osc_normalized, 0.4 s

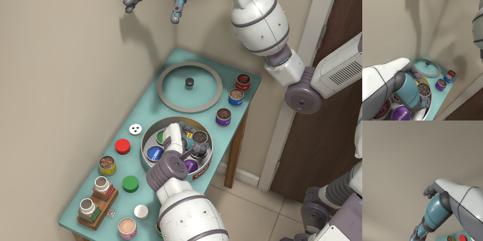R 655 -45 468, 18 98 -9, 98 -19 -12, 119, tips 21 -14 152, 30 130 154, 6 130 155. L 489 40 87, -43 -61 -66, -81 58 0, 27, tips 22 -26 153, 22 -90 154, 8 -56 78. Camera 261 769 1248, 21 -54 -81, -93 -36 0

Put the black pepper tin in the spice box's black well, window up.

[0.000, 0.000, 0.000, 0.000, 0.000, 0.000, -1.00, 0.000, 0.000, 0.000, 0.000, 0.000, 0.000, 0.000, 0.000, 0.000, 0.002, 0.001, -0.205, 0.000, 0.000, 0.000, 0.80, 0.000, 0.000, 0.000, 0.000, 0.000, 0.000, 0.000, 0.000, 0.000]
